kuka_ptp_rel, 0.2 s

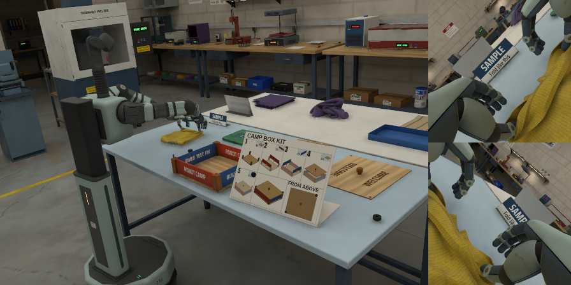R joints 83 20 74 62 19 10 -68, 696 -56 836, 20 22 -95, 92 30 26, 31, tips 13 18 105, 18 61 105, 3 61 105, -11 61 102. L joints 96 17 43 67 4 9 -44, 692 82 834, 22 -21 -95, -92 28 -27, 30, tips 13 -18 104, 17 -60 105, 3 -61 105, -10 -61 102. Torso joints 706. Base. Camera -1071 -1706 1613, 71 62 -34, 63 -77 -10

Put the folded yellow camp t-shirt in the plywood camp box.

R: PTP_REL {A1 1.05, A2 -0.56, A3 0.23, A4 -0.81, A5 2.15, A6 -1.09, A7 0.77}
R: GRIP(30.8)
L: PTP_REL {A1 1.01, A2 -0.18, A3 0.14, A4 -0.25, A5 1.45, A6 -1.82, A7 0.62}
L: GRIP(30.8)
